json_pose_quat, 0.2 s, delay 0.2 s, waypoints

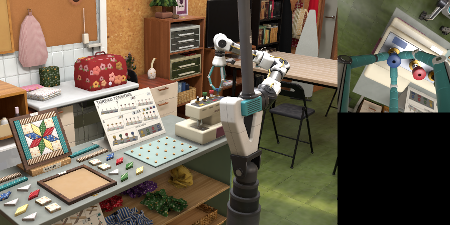R 498 -416 1041, 0 0 -100, 0 100 0, 21, tips 0 -16 199, 15 8 199, -15 9 199. Base. Camera -963 1561 1717, 65 -69 -32, -72 -69 1
{"arm": {"position": [0.498, -0.416, 1.041], "rotation": [0.001, 0.001, 1.000, 0.000], "gripper": 0.021, "thumb": [0.000, -0.016, 0.199], "index": [0.015, 0.008, 0.199], "middle": [-0.015, 0.009, 0.199]}, "base": [0.000, 0.000, 0.000]}

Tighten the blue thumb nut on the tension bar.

{"arm": {"position": [0.498, -0.415, 1.042], "rotation": [0.000, 0.503, 0.864, 0.000], "gripper": 0.006, "thumb": [0.000, -0.005, 0.194], "index": [-0.002, -0.001, 0.193], "middle": [0.002, -0.002, 0.192]}}
